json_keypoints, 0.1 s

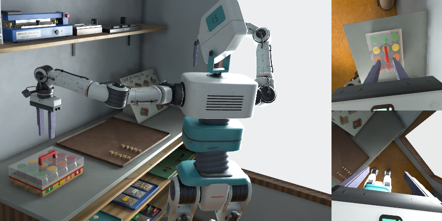R 436 -63 1278, 0 0 -100, 0 -100 0, 128. L -35 755 1060, 0 0 -100, 62 78 0, 44. Base. Camera -1460 563 1679, 92 -20 -33, -19 -98 8
{"right": {"points": [435.6, -63.0, 1397.9, 435.6, 11.0, 1277.9, 435.7, -137.0, 1277.9]}, "left": {"points": [-35.7, 754.7, 1180.1, -15.0, 780.1, 1060.3, -55.2, 729.9, 1060.0]}, "base": [0.0, 0.0, 0.000]}

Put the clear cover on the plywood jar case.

{"done": true}
